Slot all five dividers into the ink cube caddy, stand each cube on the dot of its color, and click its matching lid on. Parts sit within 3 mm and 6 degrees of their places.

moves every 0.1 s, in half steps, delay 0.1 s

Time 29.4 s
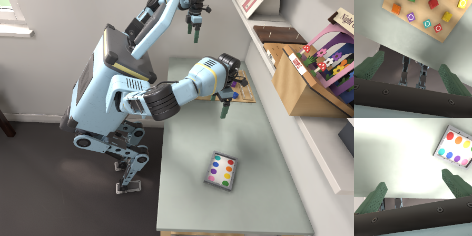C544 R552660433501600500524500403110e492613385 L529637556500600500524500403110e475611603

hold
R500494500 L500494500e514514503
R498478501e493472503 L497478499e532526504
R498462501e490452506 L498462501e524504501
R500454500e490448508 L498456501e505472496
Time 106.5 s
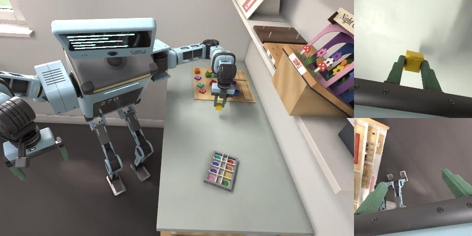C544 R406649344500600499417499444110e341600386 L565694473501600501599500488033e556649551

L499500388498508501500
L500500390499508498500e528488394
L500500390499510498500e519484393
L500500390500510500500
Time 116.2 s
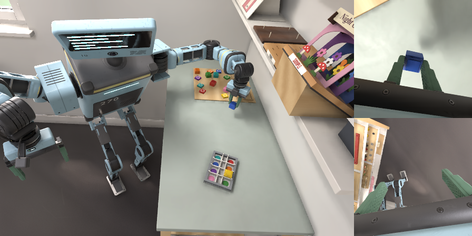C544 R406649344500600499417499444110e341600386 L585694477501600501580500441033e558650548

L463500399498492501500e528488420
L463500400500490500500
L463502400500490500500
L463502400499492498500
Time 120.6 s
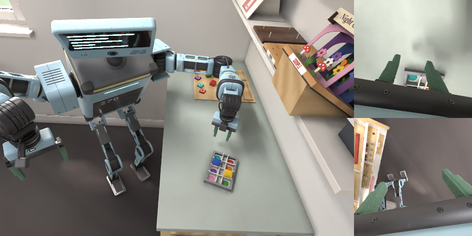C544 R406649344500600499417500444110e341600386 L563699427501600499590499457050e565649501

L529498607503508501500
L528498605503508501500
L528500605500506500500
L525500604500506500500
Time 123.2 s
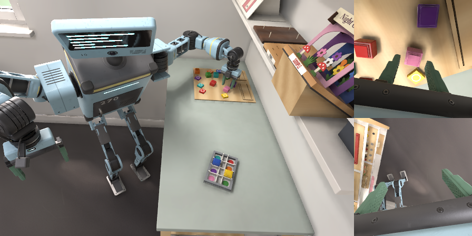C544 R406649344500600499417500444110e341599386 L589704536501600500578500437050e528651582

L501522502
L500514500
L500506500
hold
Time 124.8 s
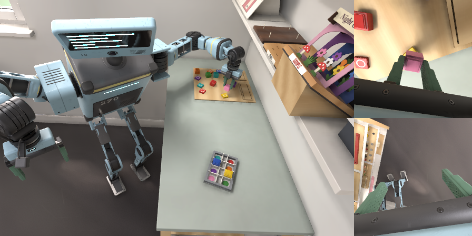C544 R406649344500600499417499444110e341599386 L585696520501600500580499440033e533650578

L473492398500494500500
L473494397500494500500
L473496397498494501500
L473498397498496501500
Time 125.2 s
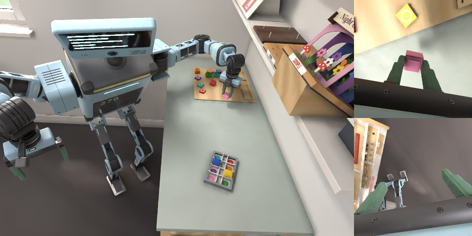C544 R406649344500600499417499444110e341600386 L579695498501600501583500443033e545650567

L473498398500496500500
L472498399500494500500
L473498397498494501500
L473498397497494499500
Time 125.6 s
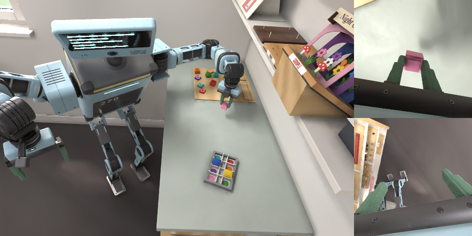C544 R406649344500600499417499444110e341600386 L574694476500600501585500447033e556650551

Re500500500 L473498397499494498500e534494408
L473500397500494500500
L473500397500496500500
L472502399500496500500
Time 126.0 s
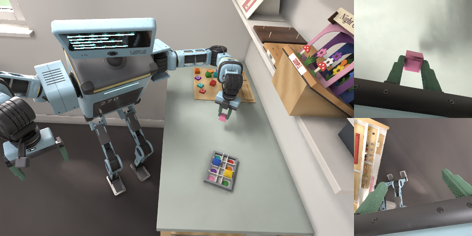C544 R406649344500600499417499444110e341600386 L568694453500600501587500451033e564649531

L471500397497494499500
L471500397497494499500
L471502397498494501500e495490403
L472504399500494500500e488488401
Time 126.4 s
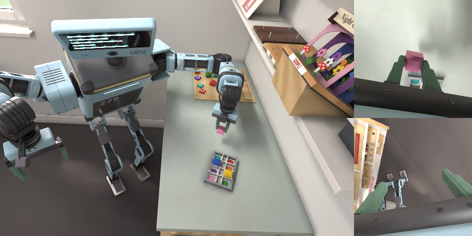C544 R406649344500600499417499444110e341600386 L562695430500600500589500454033e566649509

L474502400499494498500e481496402
L471504397
L471504397498496501500
L473506398498494501500
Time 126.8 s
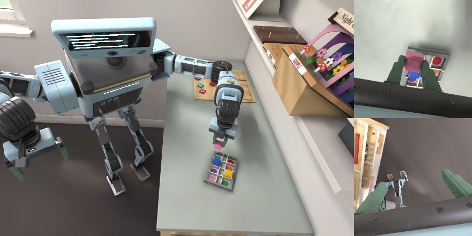C544 R406649344500600499417499444110e341599386 L556695408501600500591500458033e562648486

L473508398499494498500
L474510405499494498500
L475512413
L480512430498496501500
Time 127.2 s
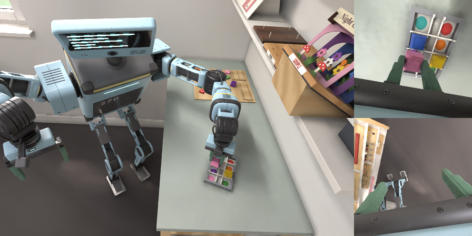C544 R406649344500600499417499444110e341599386 L550697386500600500593500462033e551648464

L487512451
L496510474
L501506491499500498500
L502500499
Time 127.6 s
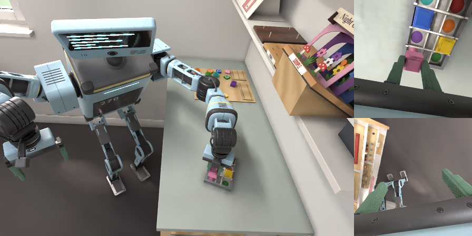C544 R406649344500600499417499444110e341599386 L548700376500600500593499464033e541649453

hold
hold
hold
L500510500
L500522500
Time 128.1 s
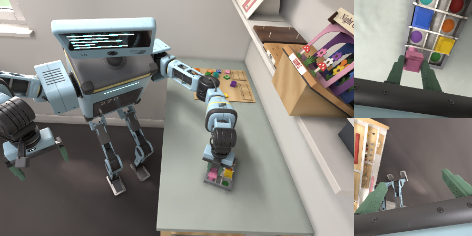C544 R406649344500600499417500444110e341599386 L548700376501600500593499464033e541649453

L500528500
L500528500
L500530500
L500528500
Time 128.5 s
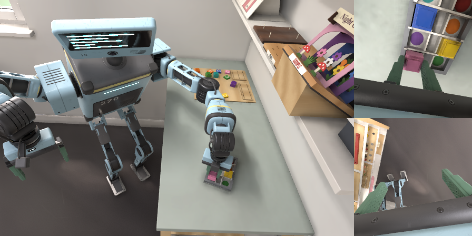C544 R406649344500600499417500444110e341599386 L548706376501600500593499464033e541651453

L500518500
hold
hold
L500502500501500502517
hold
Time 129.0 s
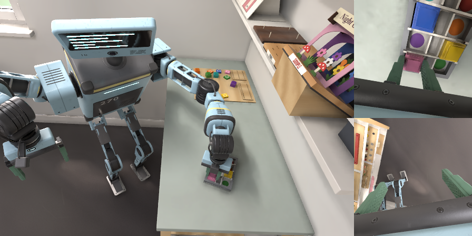C544 R406649344500600499417500444110e341599386 L548709376501600500593499464033e541653453

L499500498500500500500
hold
L500490500
L500472500
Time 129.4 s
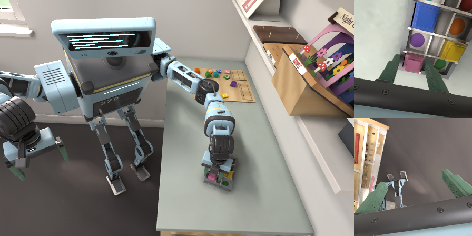C544 R406649344500600499417500444110e341599386 L548709376500600500593500464050e541653453

L503462523
L508466562500502500500
L516476591500504500500
L517484603
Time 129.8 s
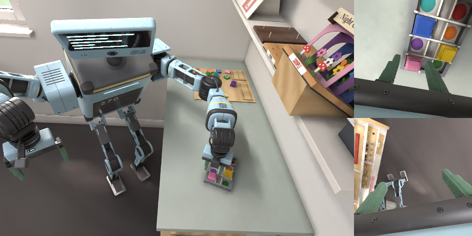C544 R406649344500600499417500444110e341600386 L548702382501600500593499463050e547650459

L515490606500502500500
L514492607500504500500
L514494607503504501500e539494601
L515496606503504501500
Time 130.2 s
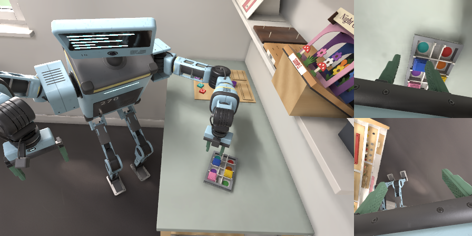C544 R406649344500600499417500444110e341600386 L551699405501600499592498461050e560650481

L515498606
L515498606501502502500
L514498609501504502500
L514498607503504501500
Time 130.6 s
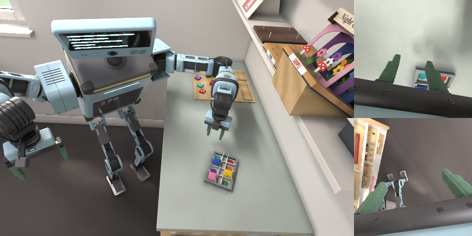C544 R406649344500600499417500444110e341600386 L554699428501600499591499459050e565650504

L515500604502504499500
L515500604
L515500606503502501500
L515500606503504501500
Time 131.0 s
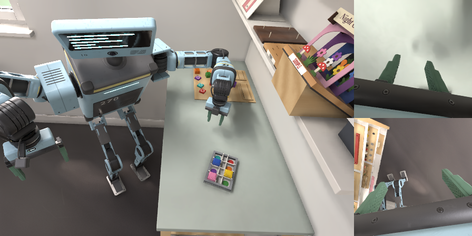C544 R406649344500600499417500444110e341600386 L557698452501600499590499456050e564650528

L514500607
L513500605500504500500
L517502605
L519502605501502502500e442502595
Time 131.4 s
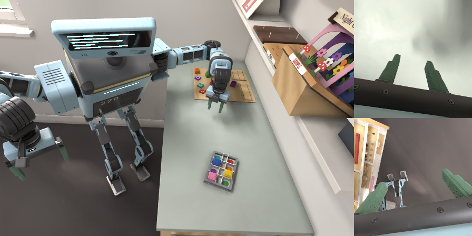C544 R406649344500600499417500444110e341600386 L560698475501600500589499454050e556650551

L517502603501504502500e435504585
L517502603e430504578
L515502606502504499500e426506573
L511504606
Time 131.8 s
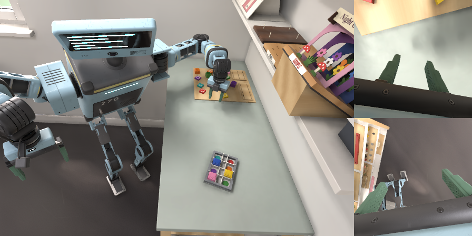C544 R406649344500600499417500444110e341600386 L563699498500600499588499452050e541650571

L509506607500502500500
L509506607501504502500
L510504604e426506541
L512506603502502499500e426508537
